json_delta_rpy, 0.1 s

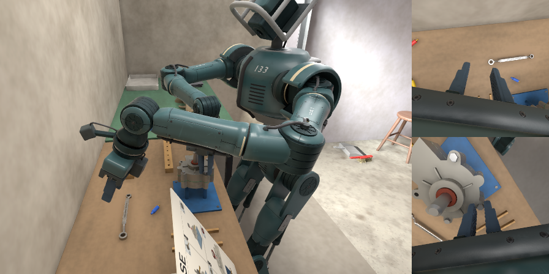R 338 137 138, 0 0 -100, -79 62 0, 15. L 615 254 221, 35 -23 -91, -53 -85 1, 38. Base. Camera 606 782 598, -34 -83 -44, -93 37 2

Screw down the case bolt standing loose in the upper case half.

{"right": {"rotation": {"roll": 0.0, "pitch": 0.0, "yaw": -1.6}, "grip": 0.08}}
